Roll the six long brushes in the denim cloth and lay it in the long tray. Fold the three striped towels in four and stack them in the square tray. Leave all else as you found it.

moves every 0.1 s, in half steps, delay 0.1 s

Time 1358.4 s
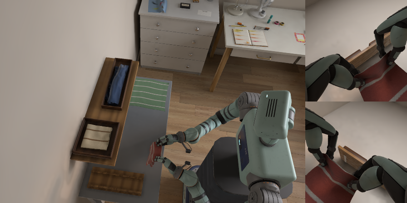C556 R518787374416548476450413498001t512527606i517540605m503542607e621806431 L515787354426549546547587485000t513471606i518460605m502461605e594801267

R479430497500500496500 L477432496499500497500
R476432498500500496500 L479432497498500495500
R477432496500500496500 L479430497e443462496
R479430497500500496500 L477430496499500497500
R479428497500500496500 L480430496498500495500
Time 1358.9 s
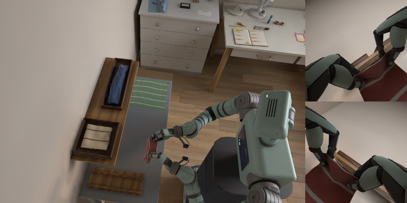C556 R511769373418552476446416498001t512527606i517540605m503542606e604800433 L509769353428552545551585484000t513471606i518460605m502461605e579792266

R481430497500500496500e437468495 L481430497
R481430497e439466494 L483430497499500497500
R481430497501500498500e445464488 L481428497499500497500
R483428497499500497500e447462484 L483428497499500497500
R485428498499502497500e449460485 L486428497499500497500
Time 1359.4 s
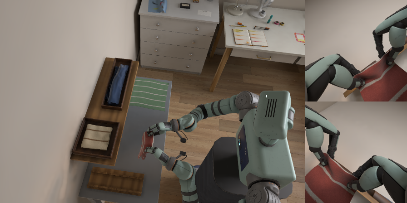C556 R505750372420555476443418497001t512527606i517540605m503542606e587791431 L502750352430555545554582482000t513471606i518460605m502462605e566781267

R485428498 L484428496
R485428498501500498500 L483428497499500497500
R485430498 L484430496e464446507
R485430498499500497500 L486428497499500497500e468444505
R484428496499500497500 L486428497e470446509
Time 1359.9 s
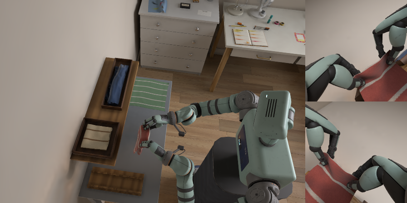C556 R499730372422558476441419498001t512527606i517540605m503542606e571777425 L497730351431558544556581482000t513471606i518460605m502462605e553765269

R486428497499500497500 L486428497498500499500e472446510
R486432497 L486432497499500497500e475448511
R487434499501500498500 L487436499e480450512
R491448500 L491448500
R496464500 L494462499500500500500
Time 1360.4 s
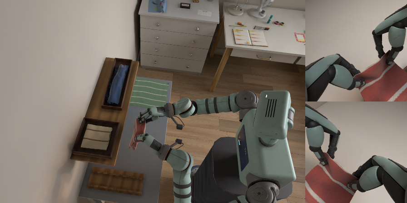C556 R495713371424560476439421497001t512527606i517540605m503542606e563765421 L493714351433560544558579481000t513471606i518460605m502462605e548753271

R497478501 L498480499
hold
hold
R504498500
hold
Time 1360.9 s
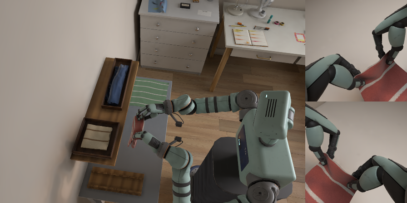C556 R494709370424560476439421497001t512527606i517540605m503542606e562761420 L491709350433560544558579481000t513471606i518460605m502462605e547750272

hold
L504496500
hold
hold
R503496502
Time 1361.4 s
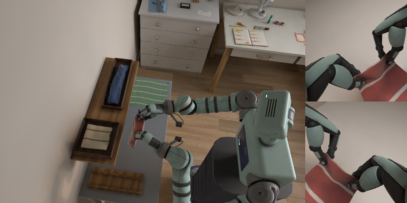C556 R494709370424560476439421497001t512527606i517540605m503542606e562761420 L492709350433560544558579481000t513471606i518460605m502462605e547750272

hold
hold
hold
hold
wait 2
B504500500
